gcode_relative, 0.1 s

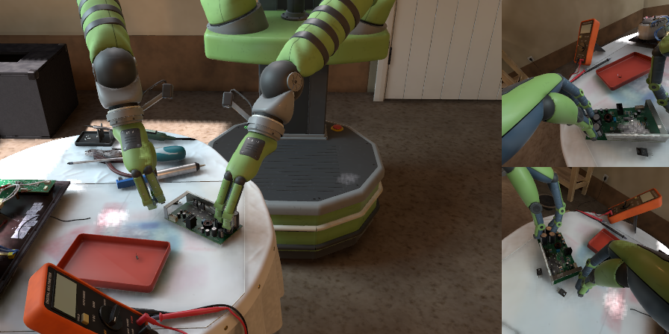R 782 -274 31, -16 13 -98, 97 19 -13, 0, tips 14 38 145, 23 45 144, 6 46 145. L 843 -126 41, 3 -23 -97, -98 20 -8, 24, tips 15 -19 147, 24 -55 146, 6 -61 143. Camera 1600 -34 604, -85 -6 -52, -6 100 -2

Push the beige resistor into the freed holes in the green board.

T1 G91 G1 X1.0 Y-0.1 Z-0.6 A1.2 B1.4 C0.1 S0.0
T2 G91 G1 X0.1 Y0.5 Z0.0 A0.0 B0.0 C0.0 S8.5
